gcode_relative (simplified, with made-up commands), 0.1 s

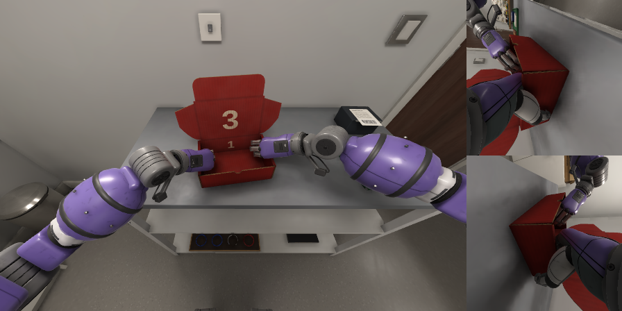R 569 -110 40, 72 12 -68, -16 99 0, 34, tips 15 22 124, 21 71 125, 4 71 125, -13 72 122. L 531 112 22, 71 20 -68, -17 98 12, 4, tips 14 -38 124, 21 -58 124, 4 -57 125, -12 -56 121. Base. Head 0 48. Camera 179 0 442, 67 0 -74, 0 -100 0

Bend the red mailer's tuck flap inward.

T1 G91 G1 X-4.7 Y-0.1 Z17.4 A0.2 B1.6 C-1.3 S35.8
T2 G91 G1 X0.0 Y0.0 Z0.0 A0.0 B0.0 C0.0 S0.0
